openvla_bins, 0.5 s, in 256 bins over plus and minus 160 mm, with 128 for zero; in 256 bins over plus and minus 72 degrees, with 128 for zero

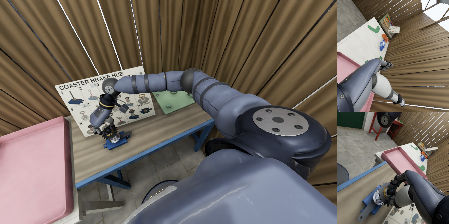R -286 87 593, -2 60 80, -71 56 -43, 20, tips 14 28 125, 23 63 126, 6 63 125, -10 40 65, -21 39 59. L -610 98 151, -60 -69 41, 75 -66 -2, 96, tips 15 12 123, 21 -106 124, 4 -106 125, -13 -107 122, -28 -104 102. Base. Head -36 55. Camera 1518, 0 -58 -82

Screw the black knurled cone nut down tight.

128 128 128 128 154 164 3 132 152 114 126 115 122 127 116 121 128 128 124 129 129 125 128 128 128 128 128 128 255 128 128 128 128 128 128 128 128 128 128 128 128 128 128 128 128 128 128 128 128
